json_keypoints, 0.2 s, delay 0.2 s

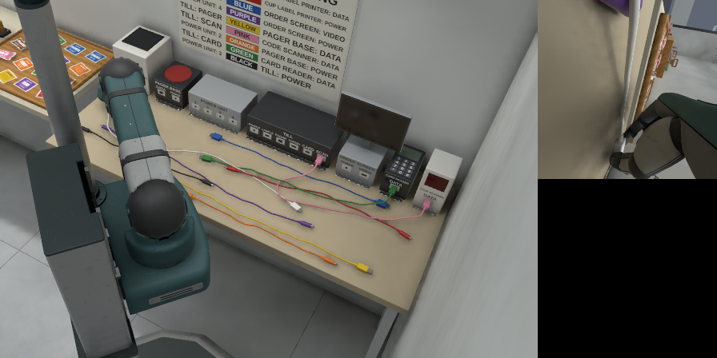R 128 772 863, 60 60 -53, -71 70 0, 6, tips 15 32 124, 15 63 125, 7 43 73. Base. Camera -56 -688 2039, 31 60 -74, 92 -39 6
{"arm": {"points": [56.7, 699.1, 926.5, 137.4, 762.5, 863.1, 119.2, 780.5, 863.1], "thumb": [15.2, 32.3, 124.1], "index": [15.5, 62.7, 125.1], "middle": [6.6, 43.2, 72.6]}, "base": [0.0, 0.0, 0.000]}

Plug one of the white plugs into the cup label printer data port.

{"arm": {"points": [56.7, 699.3, 927.6, 135.7, 764.4, 864.1, 121.5, 778.5, 864.1], "thumb": [16.1, 45.1, 120.4], "index": [17.3, 49.7, 121.4], "middle": [6.6, 43.3, 68.5]}}
